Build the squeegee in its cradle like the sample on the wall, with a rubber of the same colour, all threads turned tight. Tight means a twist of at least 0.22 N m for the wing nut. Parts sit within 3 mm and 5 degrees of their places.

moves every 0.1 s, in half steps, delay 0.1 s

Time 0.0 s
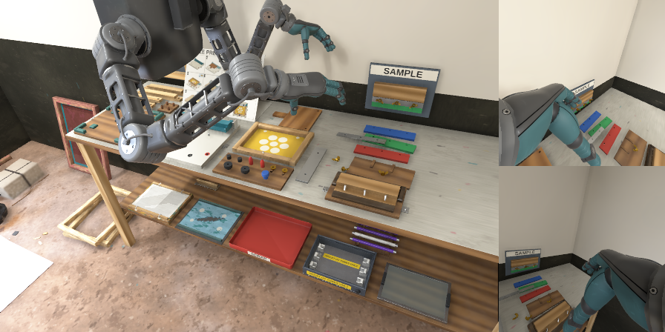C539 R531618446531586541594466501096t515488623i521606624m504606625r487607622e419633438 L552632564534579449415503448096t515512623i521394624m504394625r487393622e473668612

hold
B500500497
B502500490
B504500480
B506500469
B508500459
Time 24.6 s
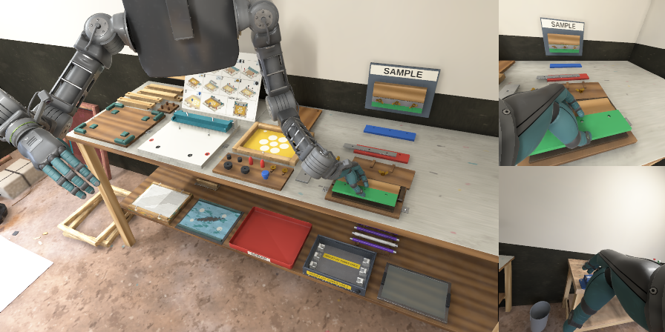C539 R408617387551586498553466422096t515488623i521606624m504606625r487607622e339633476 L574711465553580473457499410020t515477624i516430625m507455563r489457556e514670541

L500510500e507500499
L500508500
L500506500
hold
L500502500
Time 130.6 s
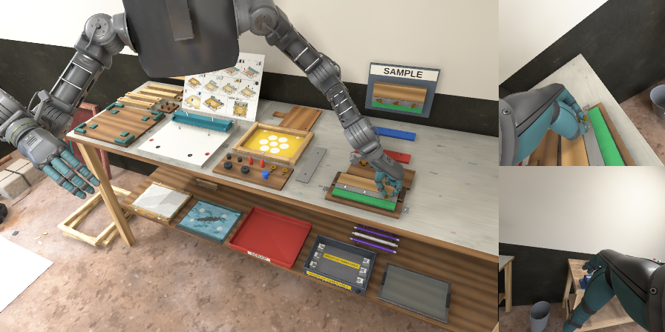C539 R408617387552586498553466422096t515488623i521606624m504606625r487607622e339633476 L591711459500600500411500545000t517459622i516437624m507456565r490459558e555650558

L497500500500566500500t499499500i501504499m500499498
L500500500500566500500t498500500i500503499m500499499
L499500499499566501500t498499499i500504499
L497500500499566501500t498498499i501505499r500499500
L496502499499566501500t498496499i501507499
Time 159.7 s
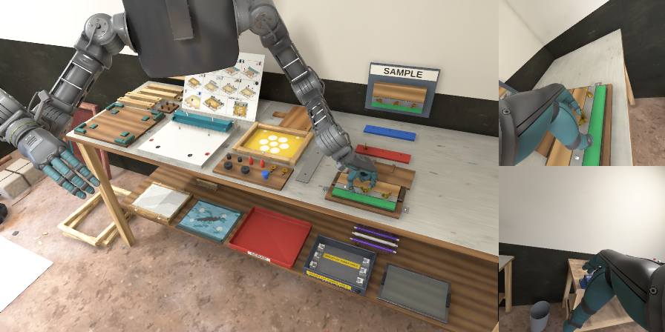C539 R408618387551586498553466422096t515488623i521606624m504606625r487607622e339633476 L572711465500600500401500487028t515482624i514422625m507456574r490460566e540661554

L463496477
L472482488i502504500
L486470497i502507500
L496474501i501508499
Li500506500
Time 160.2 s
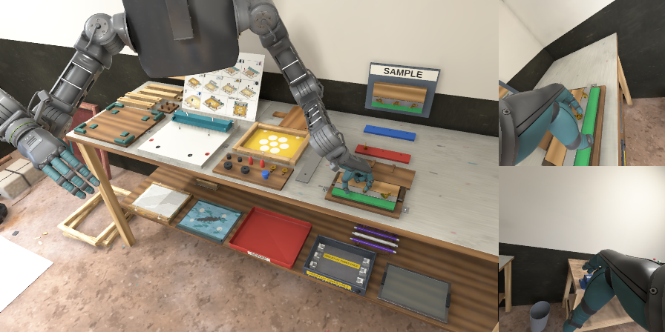C539 R408617387551586498553466422096t515488623i521606624m504606625r487607622e339633476 L567707461500600499401500487028t515482624i516422626m507456574r490460566e538662550

L499498501i500501500
Li499499500
hold
L500502517
L498502544
L501512552
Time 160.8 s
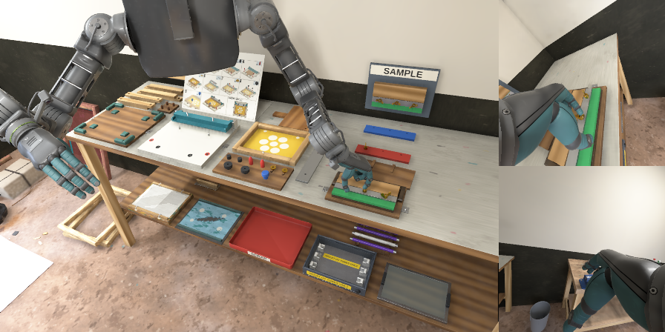C539 R408617387551586498553466422096t515488623i521606624m504606625r487607622e339633476 L567706462500600500401500487027t515482624i515424625m507456574r490460566e539662551

L508526534
L517530509
L530518496e514494497
L533506490
L527500482
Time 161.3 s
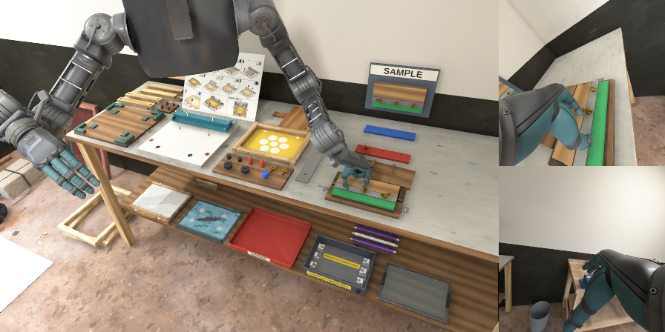C539 R408617387551586498553466422096t515488623i521606624m504606625r487607622e339633476 L569711470500600500401500487027t515482624i515426625m507456574r490460566e539661558

L509498469
L492500463i501498500
L479500467i501499500
L466500474
L468490484
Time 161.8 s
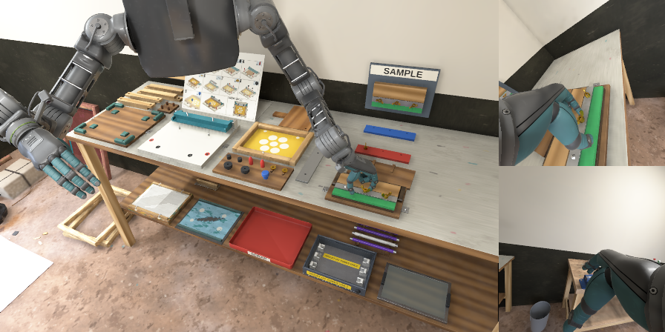C539 R408618387551586498553466422096t515488623i521606624m504606625r487607622e339633476 L571711463500600500401500487029t515482624i514421625m507456574r490460566e539662551

L477474494500502500500i502505500
L489470517i501507500
L495482547i501508500
L501506555i500503500
L508526534i499500500
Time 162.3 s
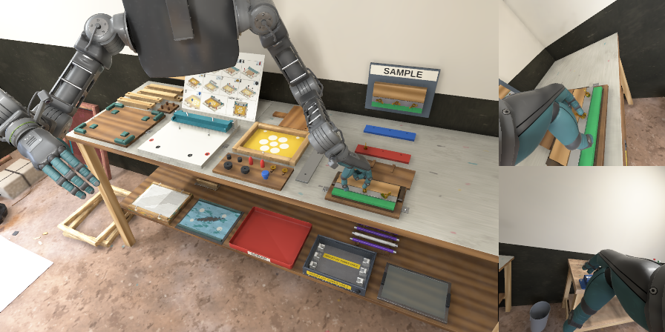C539 R408617387552586498553466422096t515488623i521606624m504606625r487607622e339633476 L567707465500600500401500487027t515482624i516424625m507456574r490460566e538662554

L518530507i499498500e506496509
L530518496e513494496
L531506492
L524502482
L509498469i500497500
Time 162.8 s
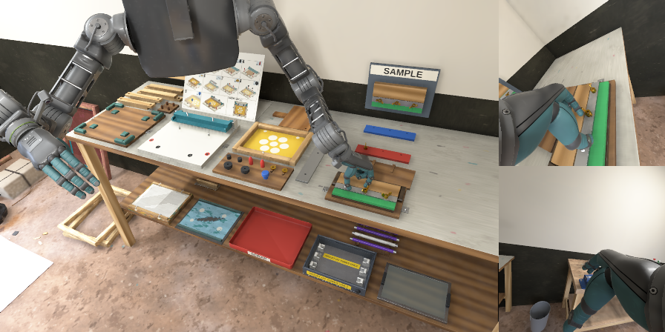C539 R408617387551586498553466422096t515488623i521606624m504606625r487607622e339633476 L571711469500600500401500487026t515482624i515426625m507456574r490460566e540661557

L495498463i500497500
L479500467
L466500474
L468490484
L479474493i502505500
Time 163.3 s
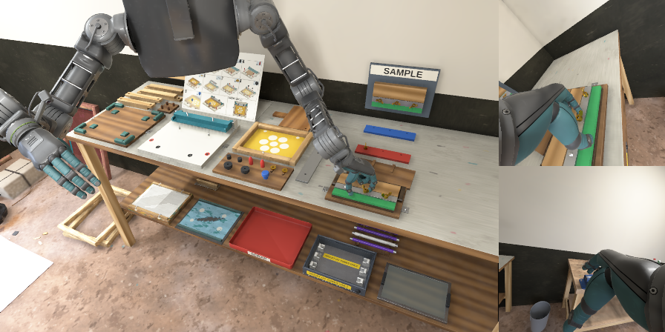C539 R408618387551586498553466422096t515488623i521606624m504606625r487607622e339633476 L571711463500600500401500487030t515482624i514419625m507456574r490460566e539662550

L490470515i502508500
L495482547i501508500e508492545
L498506555i500503500e507490552
L507526535i499500500
L518528507
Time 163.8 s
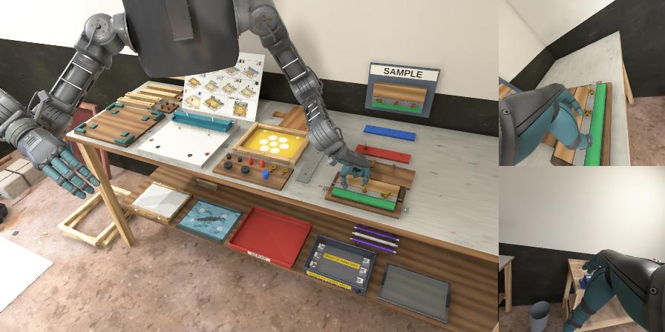C539 R408618388552586498553466422096t515488623i521606624m504606625r487607622e339633476 L567707468500600500401500487027t515482624i516425625m507456574r490460566e539661557

L530518496
L531506492i500497500
L526502483
L510500470i500496500
L493498462
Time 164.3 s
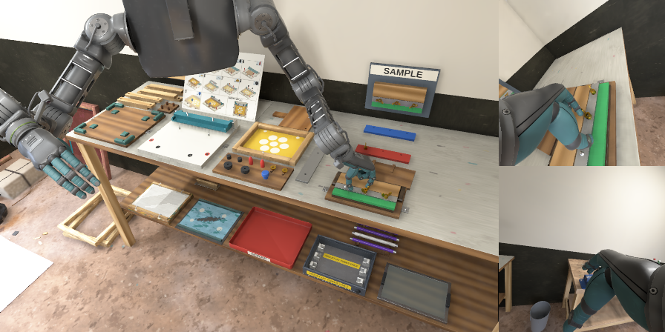C539 R408618388551586498553466422096t515488623i521606624m504606625r487607622e339633476 L573712468500600500401500487027t515482624i515425625m507456574r490460566e540661556

L478500466i501498500
L466500474
L468490484i502502500
L477474494i502505500
L490470515i501508500
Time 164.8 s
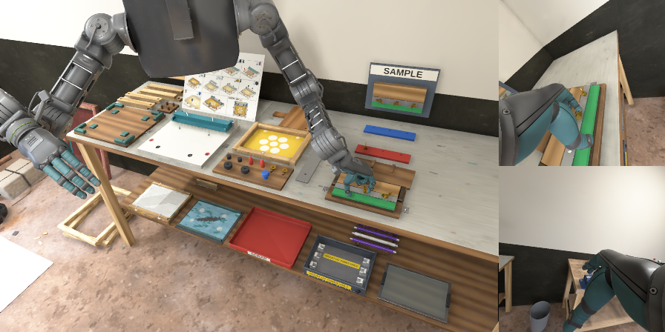C539 R408618387551586498553466422096t515488623i521606624m504606625r487607622e339633476 L568711462500600500401500487031t515482624i515417625m507456574r490460566e538662550

L495482547i500508500e508492545
L501506555i499503500e507492552
L507526535i499500500e501496533
L517530509e501498507
L530518496i500499500
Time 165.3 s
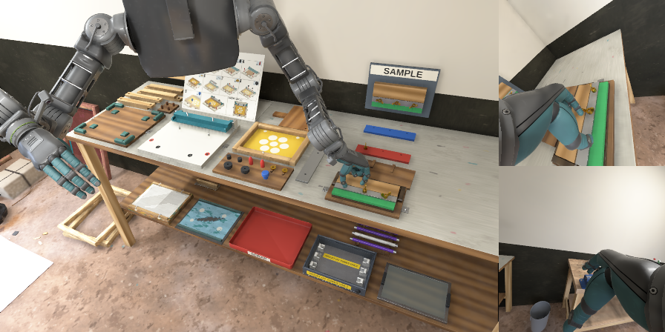C539 R408618388552586498553466422096t515488623i521606624m504606625r487607622e339633476 L568709470500600500401500487027t515482624i515425625m507456574r490460566e539661558

L534506492
L527502482i500496500
L509498469
L492498463i500496500
L478500466
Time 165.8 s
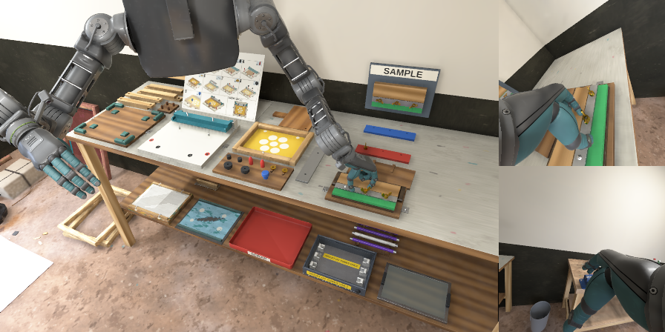C539 R408618387551586498553466422096t515488623i521606624m504606625r487607622e339633476 L573712467500600500401500487027t515482624i515424625m507456574r490460566e540661555

L466500474i501500501
L468490484
L477474494i502506500
L492470500i501509500
L499480501i501509499
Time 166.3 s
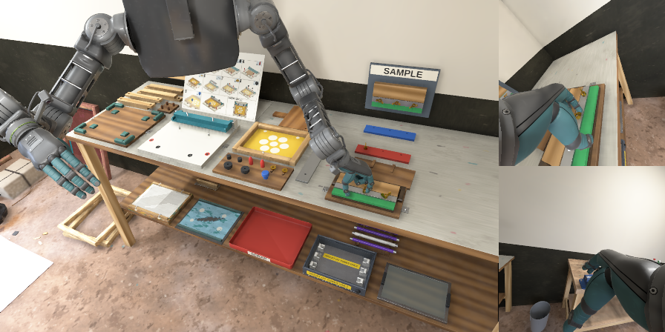C539 R408617387551586498553466422096t515488623i521606624m504606625r487607622e339633476 L568709461500600500401500487030t515482624i515418626m507456574r490460566e538663550

Li500503500
Li499500500
Li499498500
L500500506
L497502531e507494530
L497504554
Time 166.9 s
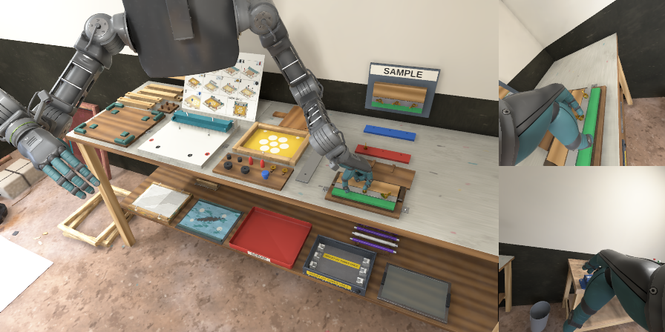C539 R408617387551586498553466422096t515488623i521606624m504606625r487607622e339633476 L567707462500600500401500487027t515482624i515424625m507456574r490460566e538662550

L502520548
L513530521
L523526500
L531510495
L528504489
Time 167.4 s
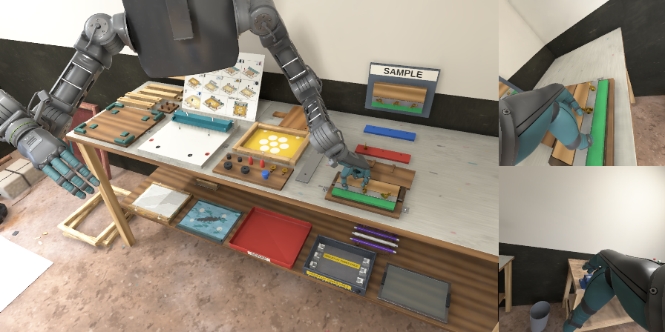C539 R408617387551586498553466422096t515488623i521606624m504606625r487607622e339633476 L569711470500600500401500487026t515482624i515426625m507456574r490460566e539661558

L519500479i500497500
L503498469500500500500
L493498467i501497500
L492500477
hold
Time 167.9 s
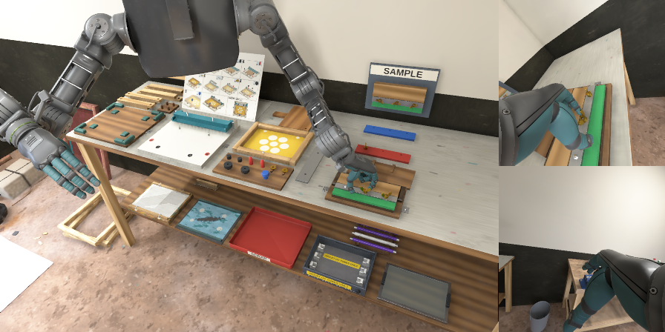C539 R408618387551586498553466422096t515488623i521606624m504606625r487607622e339633476 L572712465500600500401500487028t515482624i514422625m507456574r490460566e539662553

Li501502501
Li501504501
hold
L499500499i501505500
Li501505499
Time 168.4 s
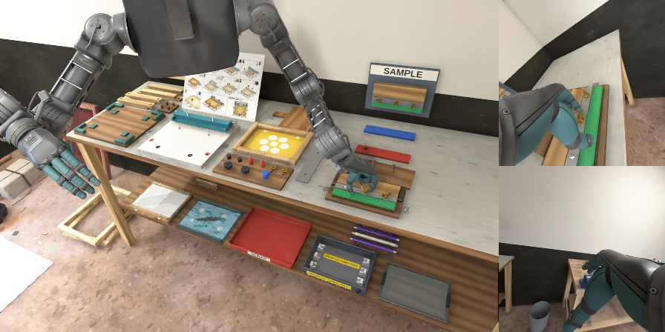C539 R408618387552586498553466422096t515488623i521606624m504606625r487607622e339633476 L572712464500600500401500487029t515482624i515421626m507456574r490460566e539662552

Li501505499
Li501505499
Li501505499
Li501505499
hold
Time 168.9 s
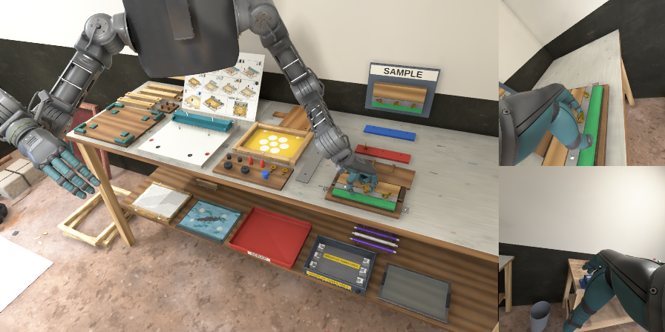C539 R408618387552586498553466422096t515488623i521606624m504606625r487607622e339633476 L572712464500600500401500487028t515482624i515423625m507456574r490460566e539662552

Li500505500
Li500505500
hold
hold
Li501505500
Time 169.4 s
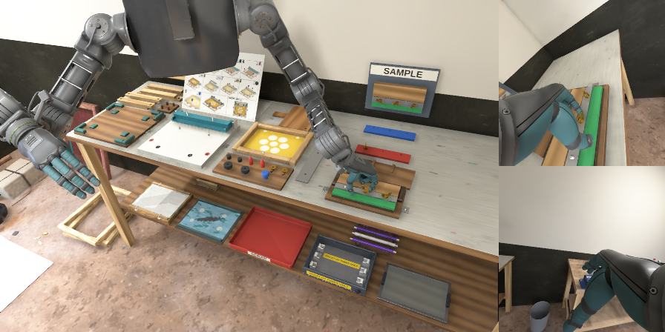C539 R408618387552586498553466422096t515488623i521606624m504606625r487607622e339633476 L572712464500600500401500487028t515482624i515423625m507456574r490460566e539662552

hold
hold
Li500506499
hold
hold
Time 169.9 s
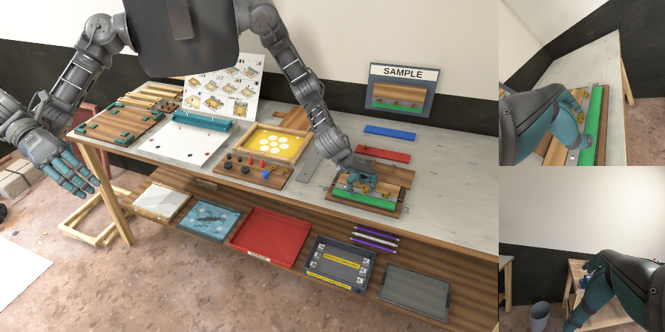C539 R408618387552586498553466422096t515488623i521606624m504606625r487607622e339633476 L572712464500600500401500487027t515482624i515424626m507456574r490460566e539662552

hold
Li501504499
hold
hold
L499500501500506500500t500489500i500501500
L501500504500518500500i500500501
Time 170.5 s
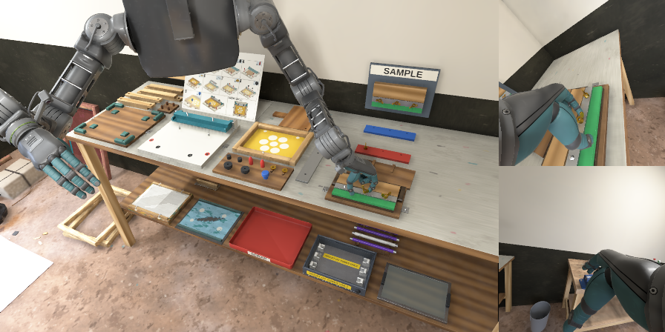C539 R408618387552586498553466422096t515488623i521606624m504606625r487607622e339633476 L572712464500600500401500487027t515482624i515424625m507456574r490460566e539662552

L504500507500526500500t500489500
L506500509500528500500t500499500i500501500e527480533
L508500509500528500500t500498500i501508499m500500499r500500499
L508498509500528500500t500494498i501513498m500500497r500500497
L510498507500528500500t500498500i500512500m499500500r500500501
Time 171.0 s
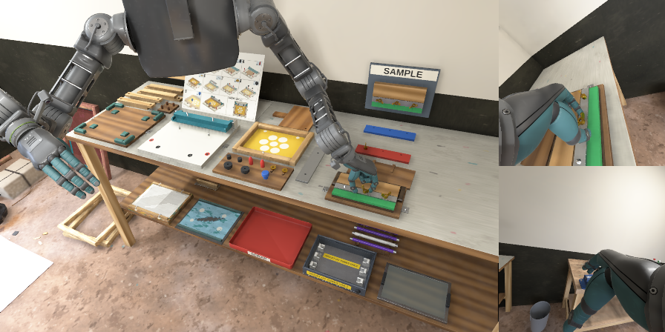C539 R408617387552586498553466422096t515488623i521606624m504606625r487607622e339633476 L573712465500600500400500507016t515472624i515426625m507456574r490460566e544658558

L508498506500528500500t500498501i500501501
L508498506500528500500i500495500r500500502
L510500504500528500500t500498501m500500501
L508500503500538500500t500499499i500507499
L506500500500554500500t500494498i500514498m500500498r500500498e544452536
